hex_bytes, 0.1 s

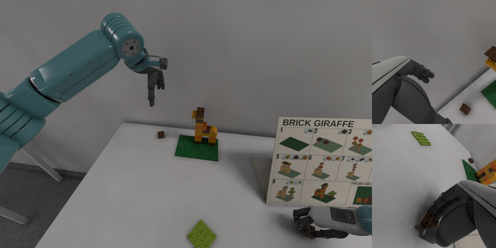R 364 525 119, 0 100 0, -87 0 49, 25, tips 16 25 125, 21 65 126, 4 65 126. L -102 269 458, 0 100 -1, -15 -1 -99, 96, tips 15 8 124, 21 -104 125, 4 -104 125. Base. Head 2 42. Camera 548, 0 67 74, 100 0 0

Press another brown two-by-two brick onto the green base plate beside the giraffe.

8008007A2800800800E408008008008008008008008008008008008008008008003D57FE7D97FB7FF8377FA80082E7FD800800800800800
